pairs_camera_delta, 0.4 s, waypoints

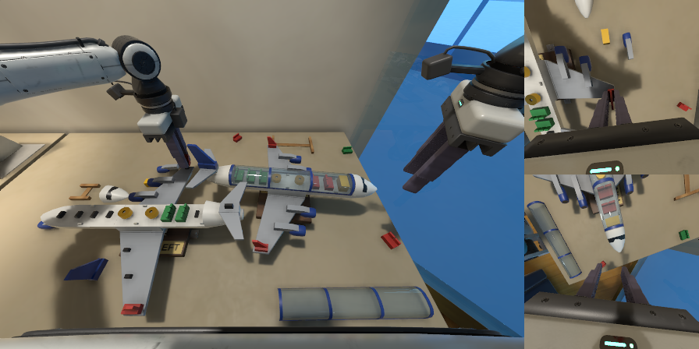R 312 5 361, 0 66 75, 49 -65 57, 45. L -228 -40 511, 0 66 75, -1 -75 66, 13. Base. Head 0 49. Camera 476, 0 -66 -75

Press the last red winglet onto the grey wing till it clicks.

L: position x=-1 y=+10 z=+10 grip=-13 | base forward=+0 left=+0 turn_left=+0.0 | head pan=-0.1 tilt=+0.0
